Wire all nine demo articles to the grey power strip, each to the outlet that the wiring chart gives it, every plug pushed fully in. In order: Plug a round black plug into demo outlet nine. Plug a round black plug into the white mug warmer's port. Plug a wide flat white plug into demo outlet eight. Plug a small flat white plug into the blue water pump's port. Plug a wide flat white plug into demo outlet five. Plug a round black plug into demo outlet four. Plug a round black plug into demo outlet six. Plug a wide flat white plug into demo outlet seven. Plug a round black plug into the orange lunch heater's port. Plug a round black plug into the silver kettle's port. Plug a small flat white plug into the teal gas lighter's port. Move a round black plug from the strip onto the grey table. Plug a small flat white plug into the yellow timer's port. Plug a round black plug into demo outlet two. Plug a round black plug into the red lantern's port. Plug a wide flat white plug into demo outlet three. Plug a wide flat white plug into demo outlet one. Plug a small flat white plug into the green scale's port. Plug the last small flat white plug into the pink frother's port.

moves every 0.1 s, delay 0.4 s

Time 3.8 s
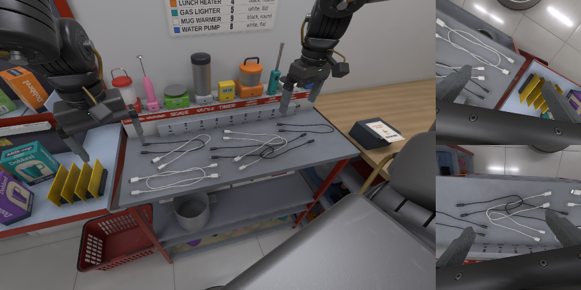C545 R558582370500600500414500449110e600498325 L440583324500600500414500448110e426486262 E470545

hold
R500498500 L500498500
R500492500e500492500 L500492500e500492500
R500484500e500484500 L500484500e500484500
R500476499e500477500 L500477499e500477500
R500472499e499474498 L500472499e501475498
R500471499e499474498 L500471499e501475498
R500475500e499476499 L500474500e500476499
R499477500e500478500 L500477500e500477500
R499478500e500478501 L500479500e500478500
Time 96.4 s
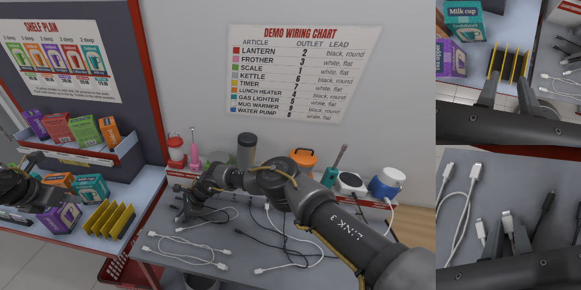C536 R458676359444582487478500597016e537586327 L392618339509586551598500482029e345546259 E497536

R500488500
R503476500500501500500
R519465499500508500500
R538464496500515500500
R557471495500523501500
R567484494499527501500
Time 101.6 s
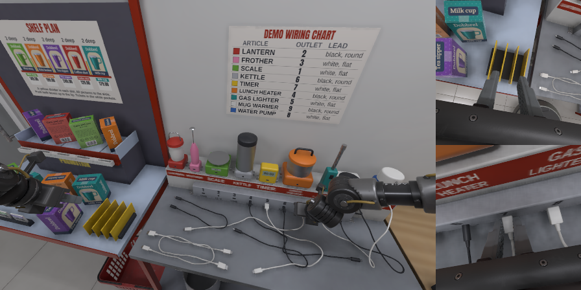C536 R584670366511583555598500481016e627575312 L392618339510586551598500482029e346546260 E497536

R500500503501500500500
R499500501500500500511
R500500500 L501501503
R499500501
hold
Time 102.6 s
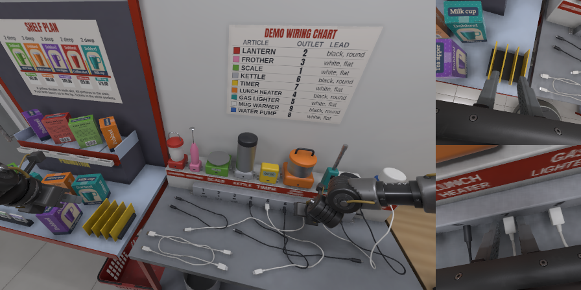C536 R584669365511583554598499481027e627574310 L392619339509586551598500482029e346546259 E497536

R497462477500497500500e512476493
R501451471499493500500e520468484
R506446470499487500500e531466470
R511444471498482500500
R513444472497480500500
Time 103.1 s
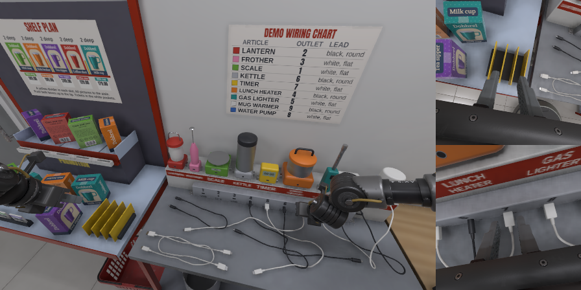C536 R583663361510583555598500482027e628572309 L392619339509586551598500482029e345546259 E497536

R513444473497480500500 L501499499
R512446474498480500500
R510454477498482500500
R507466483498487500500
R504479490499492500500
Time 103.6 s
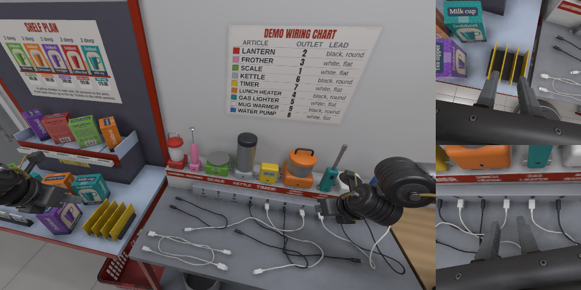C536 R586639348498584554600500504027e643557293 L392619339510586551598500482029e345546259 E497536

R502491496499496500500
R501498499
hold
hold
B500500499
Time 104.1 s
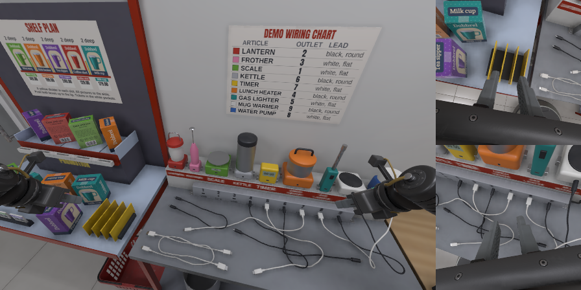C536 R591619339484585550595500530027e653553274 L392619339509586551598500482029e345546259 E497536

B500500490
B500500473
R502500500 L502500501 B500500455
B500500443
L503499501 B500500438
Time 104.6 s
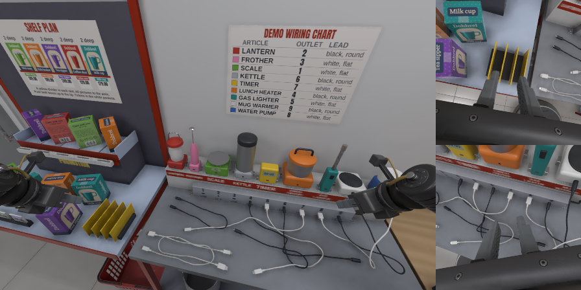C536 R591619338484586549595500531027e653553273 L392619339509586551598500482029e345546258 E497536

R502500499 B500500442
B500500454
R498499499 B500500471
R497499500 L497501499
R497500501 L497501499
